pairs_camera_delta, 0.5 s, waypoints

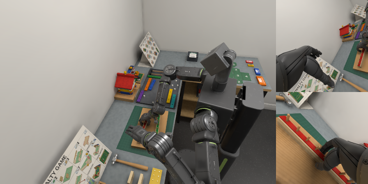R 55 247 1257, 5 74 67, -98 -10 19, 33, tips 10 16 104, 18 62 105, 4 62 105, -8 34 56, -18 32 50. L 1 211 771, -16 54 82, 62 70 -34, 81, tips 13 10 103, 18 -89 104, 3 -90 105, -11 -90 102, -24 -88 86. Base. Camera 1845, -7 -75 -66

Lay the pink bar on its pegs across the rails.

R: position x=-1 y=-38 z=-22 grip=+3 thumb thumb_x=+2 thumb_y=-2 thumb_z=+0 index index_x=+2 index_y=+2 index_z=+0 middle middle_x=+2 middle_y=+2 middle_z=+0 ring ring_x=+0 ring_y=+0 ring_z=+0 little little_x=+0 little_y=+0 little_z=-1 | L: position x=+0 y=+0 z=+0 | base forward=+0 left=+0 turn_left=+0.0
